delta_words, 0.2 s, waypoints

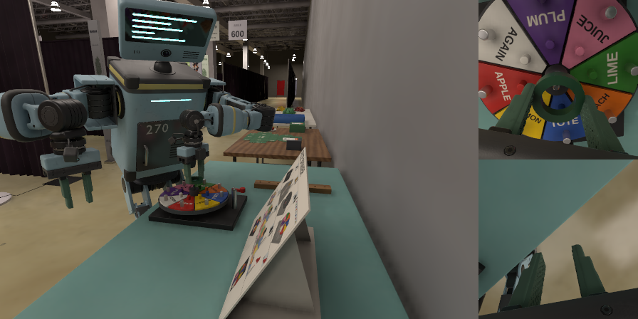R -395 264 584, 0 100 0, -68 0 -73, 32. L -161 312 875, 0 100 1, 58 -1 82, 53. Base. Camera 433, 0 27 96, 100 0 0

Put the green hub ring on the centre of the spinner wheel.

R right 0 L left 3 down 19 near 1 tipaway 0 close 9 B500500500
